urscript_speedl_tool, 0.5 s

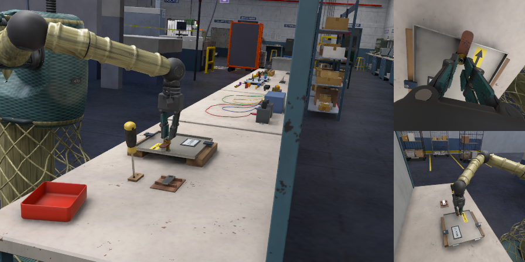R -76 369 1414, -1 100 0, -96 -1 28, 17. Camera 466, 2 24 97, 100 -7 0

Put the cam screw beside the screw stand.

speedl(in_tool([0.000, 0.000, 0.011, 0.02, 0.00, 0.00]), a=5)
rq_move(217)
